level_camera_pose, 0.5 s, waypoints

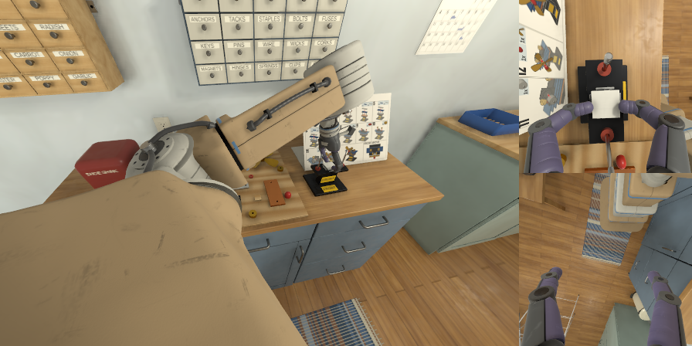R 327 266 -132, 0 100 0, -42 0 91, 126, tips 0 -74 146, 0 74 147. L 268 424 507, 28 96 0, 22 -7 -97, 33, tips 0 26 130, 0 -24 131. Base. Head 65 42. Camera 520, 0 67 74, 100 0 0
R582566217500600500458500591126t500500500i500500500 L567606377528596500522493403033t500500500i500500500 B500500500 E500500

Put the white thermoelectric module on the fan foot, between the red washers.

L567607377528596500522493403018t500494497i500508497
